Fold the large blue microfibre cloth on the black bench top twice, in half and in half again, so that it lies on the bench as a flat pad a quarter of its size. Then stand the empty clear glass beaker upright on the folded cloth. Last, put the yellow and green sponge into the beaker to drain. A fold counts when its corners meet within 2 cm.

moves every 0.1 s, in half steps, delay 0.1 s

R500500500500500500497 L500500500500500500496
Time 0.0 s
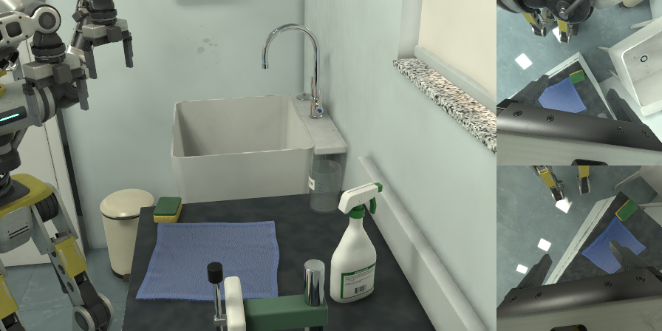C526 R392607541500600500563500577110e332564502 L405602610500600500563500577110e383567676

R504508500500498498500 L512514506498496496500e514518512
R510522500498496496496 L529534515496490488494e533542527
R518536499498492494500 L549556528493484482500e533564541
R522546499496490490494 L565572536491480476494e524578549
R524552499496488488500 L571580538491478472500e518588549
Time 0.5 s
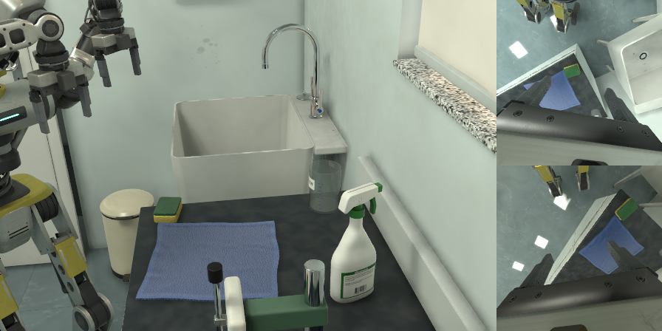C526 R395614540505600498559498581097e333566500 L414613615512599496554497584094e389579684

R526554499496486488500 L571580538491476472500e507588544
R528558497496486488494 L573580536491476472493e487574538
R528562499496486488500 L577582531491476472500e467548531
R528562499496486486495 L581584519491476472494
R530562499496486486500 L582584505491478472500
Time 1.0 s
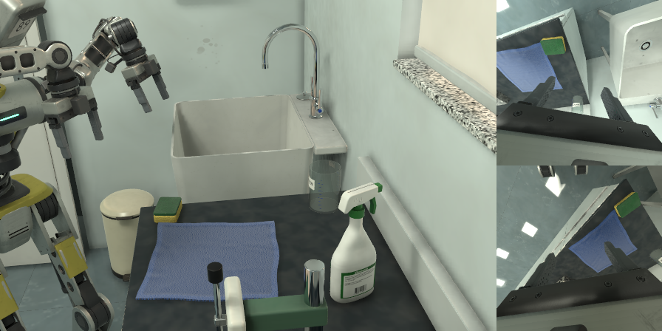C526 R402630540517598495548496588086e337571497 L435636623538592492534494594081e387595693

R530562497496486486494 L583580483493480474494
R530564499496486486500 L583574461493482478500
R530564499496486486495 L580568441493484482495
R530562499496486488500e518518499 L574558427496488486500
R530560499496486488494 L567550416496492490496
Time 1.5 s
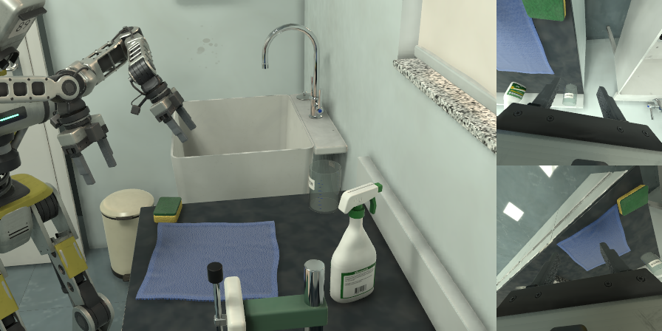C526 R409645540528596494536495593075e341577496 L454653613554584494519495598070e403601688

R528560499496486486500 L561544412496492492500e601648413
R528560499496486486495 L559542410498492492496e579634401
R528560499496486486500 L559540408500494492500
R530560499496486486494 L561542406500494492497
R530560499496486486500 L561542406498494492500
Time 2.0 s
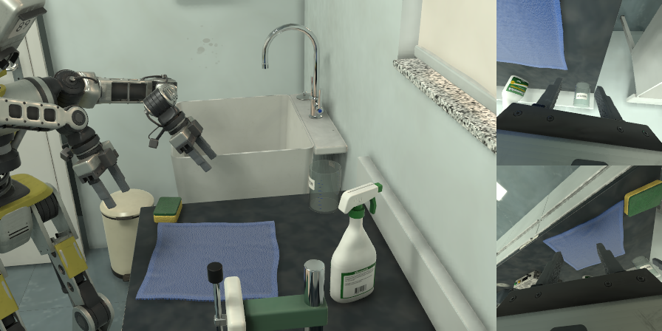C526 R418663540542591495522495597058e348585496 L472666586560580495512497599059e430639658

R528562499496486486494 L561542406498494492496
R528562501496486486500 L561542406498494492500
R530562501496486488495 L561542406498494494496
R530560501496486488500 L561544406498494494500e513508404
R530560499496488488497 L561544406498496494496e515484405
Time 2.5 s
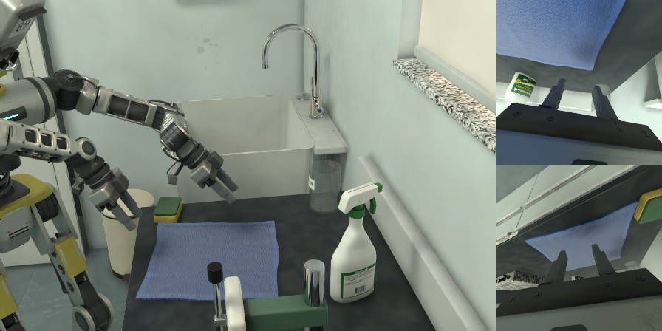C526 R426680540552585497508498600047e354595497 L487677560565576497507499600051e435648631

R530560499496490490500 L561542408498496492500e513468404
R530558499498492492500 L561546414498494492497e507462400
R526550499 L562558428498494494500e497466400
R522544499 L560564448e485482406
R520534501 L551562474498498498500e480496431
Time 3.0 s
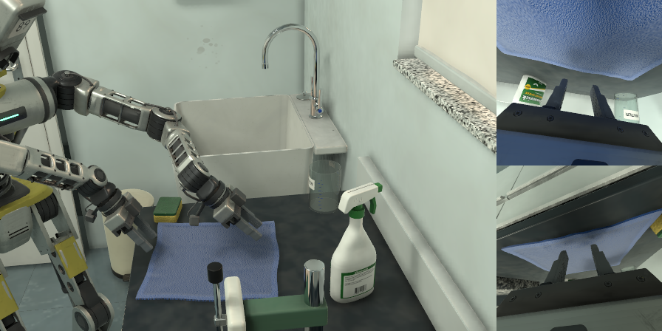C526 R434695539557582499502499600044e359608500 L503691538569572499503499600044e435640604

R516528499 L536554495e483502457
Re504520502 L520532505
hold
hold
hold
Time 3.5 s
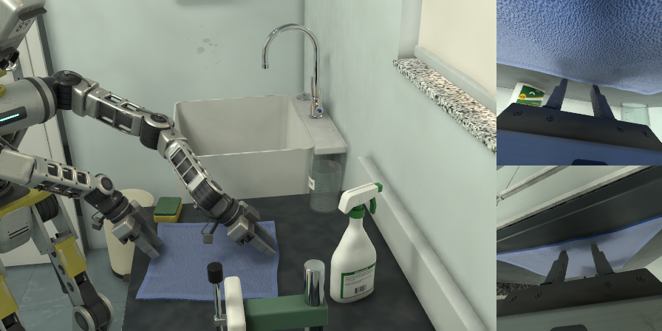C526 R436698539557582499503500600044e360611501 L508698538570572498502500600044e432641598

hold
R500502500
R500506500498498500500 L502506500
R500512498 L504510500
R502512498 L504512500
R502510498 L502510500
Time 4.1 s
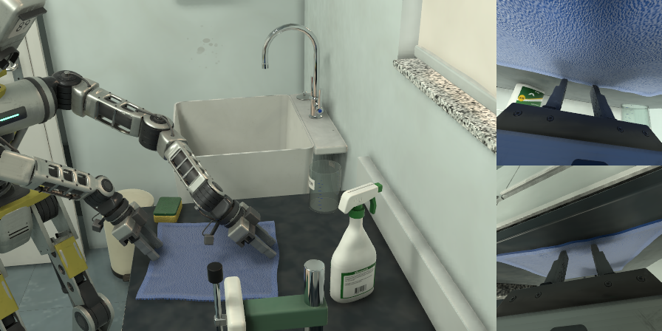C526 R436700539557582499502500600044e360613501 L509699538569572498502500600044e432642597

R500506500 L500508500
R500506500500500498490 L500504500500500500490
R500506500500500500490 L500502500500500500490
R498508502500500500494 L500504502500500500494
R498510502 L500506502
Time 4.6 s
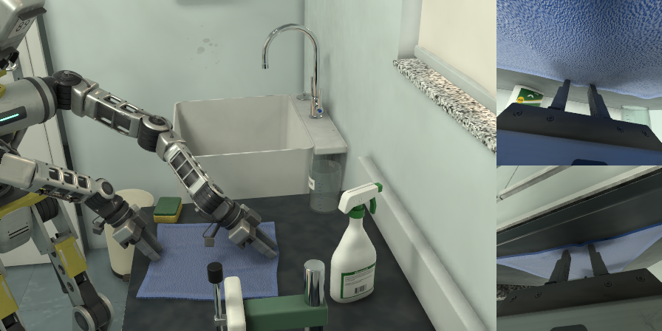C526 R436701539558581499501501600030e360614501 L509700538570572498502500600028e431642596

R498508500500500502490 L500506500500500500492
hold
R500508500500500502493 L502508500502500500493
hold
R500508498500500502493 L500508500500500502493
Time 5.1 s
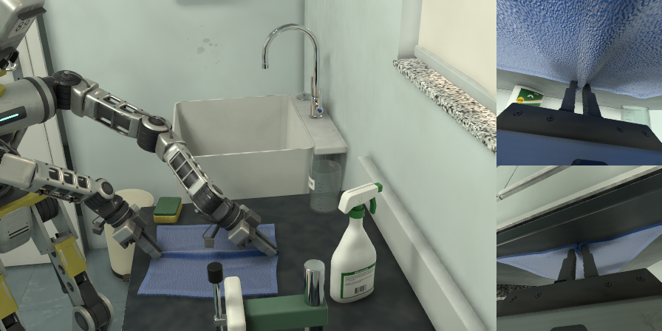C526 R436701539558581499501501600014e361614501 L509701538570571499502500600013e431642596

R500508498500500502493 L500508500500500502493
L500508502
R500508500
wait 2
R494486514500498500500 L497488522500496502500
R491464530500494500500 L493466544500494502500
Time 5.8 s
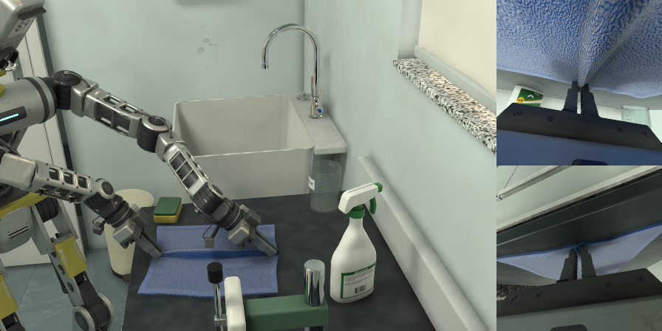C526 R436701539558582499501501600009e361614501 L509701538570571498502500600008e431642596

R491440544500492500500 L492442564500492500500
R488428550500492502500 L488430570500492500500
R488424552500492502500 L487426574500490500500
R488422554500490500500 L488426574500490500500
R488422554500490500500 L488424572500492500500
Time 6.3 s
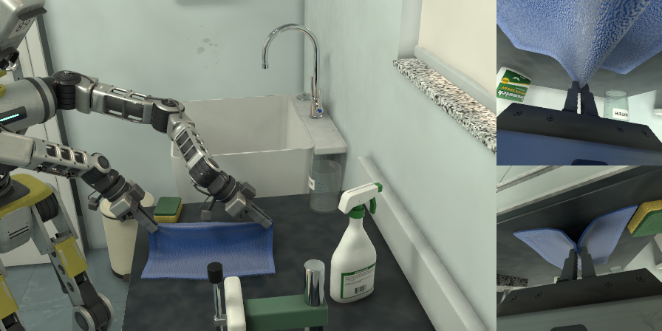C526 R433684552557582503494500600009e360600505 L505685555570572504495500600007e439634621

R490422552500494500500 L488420570500492500500
R492422550500496500500 L490418564
R494422546 L494416558
R495432538 L496424546502498502500
R497450526 L497442532
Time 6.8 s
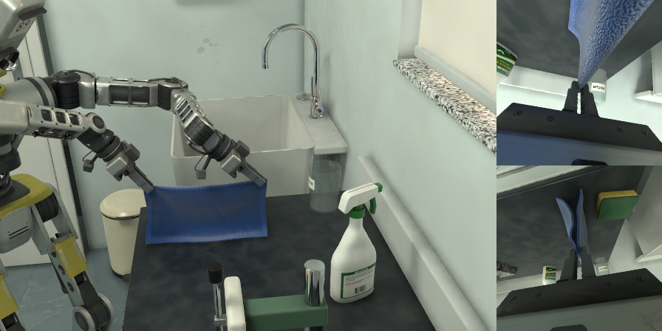C526 R430663565557582506489501599009e358588510 L503663573570572507490500600007e440625637

R502490494 L502484496498498500500
R507528458 L507524462494500498500
R508548430e491520460 L508548434490500498500
R507552420e486522454 L507552422488500498500
R509550416 L509550416484500499500
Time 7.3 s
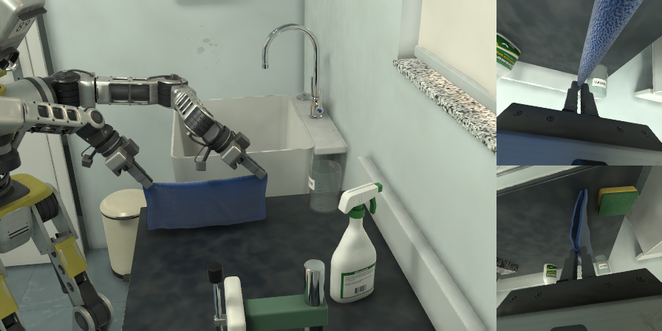C526 R431665557557582506489501599009e356591503 L504665565569572503490505599007e440628629

R509550414 L509550416482500497500
R509552416 L509550418482500497500
R507554420 L507554420484500497500
R508558426 L508556426484500499500
R508562430 L508558430484500499500
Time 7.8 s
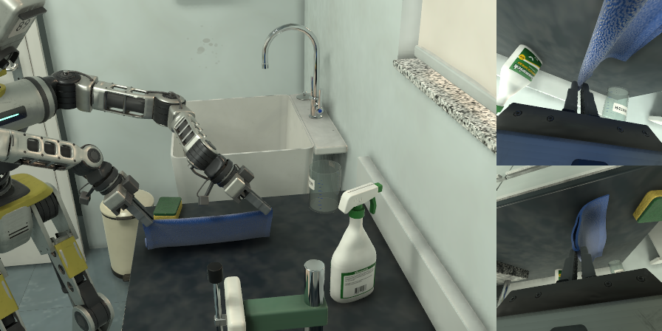C526 R434679535557582506489500599009e352601492 L506679543571570493490520597007e438635611

R508564434 L508560432486500498500
R506562434 L506560434488502498500
R506558440e487554476 L506554440488502498500
R504550450e487548480 L506546452490500498500
R503530470e494530490 L503526470494500498500
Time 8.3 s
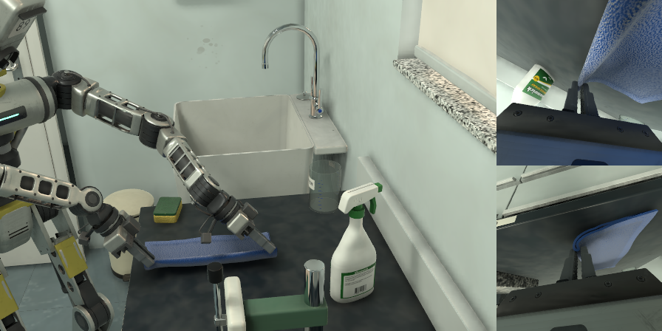C526 R435696518557582506489500599009e349614487 L508695526571568484490532594007e429641591

Re496508496
hold
hold
hold
R500498500500500500513 L500498500500500500515
